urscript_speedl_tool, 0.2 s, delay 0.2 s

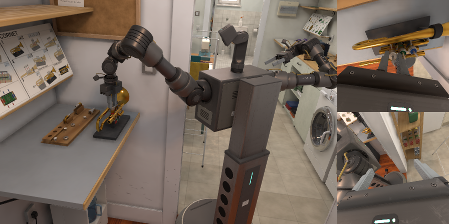R 665 397 1617, -86 49 -11, -2 18 98, 110. L -262 551 1215, 0 100 1, 55 -1 83, 22. Base. Camera 699, 2 43 90, 100 -5 0

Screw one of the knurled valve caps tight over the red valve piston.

speedl(in_tool([0.000, 0.000, 0.000, 0.00, 0.00, 0.00]), a=5) # right
rq_move(0) # right
speedl(in_tool([0.000, 0.003, -0.004, 0.01, 0.00, 1.96]), a=5) # left
rq_move(255) # left
set_base([0.000, 0.000, 0.00])
